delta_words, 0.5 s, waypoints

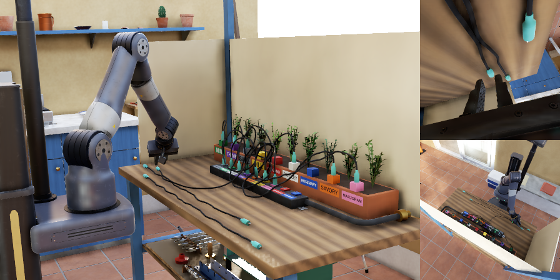R -212 456 2005, -21 70 68, -95 0 -31, 20. Base. Camera 505, -1 19 98, 100 4 0

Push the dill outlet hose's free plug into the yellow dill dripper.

R left 12 down 32 away 37 tipaway 0
